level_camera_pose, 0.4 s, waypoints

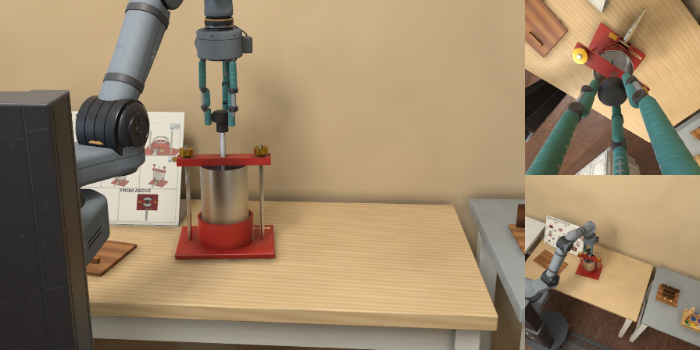R -98 408 1661, 0 100 0, 25 0 97, 48. Base. Camera 723, 0 31 95, 100 1 0
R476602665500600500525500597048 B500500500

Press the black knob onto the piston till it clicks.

R476602665500600500526500597038
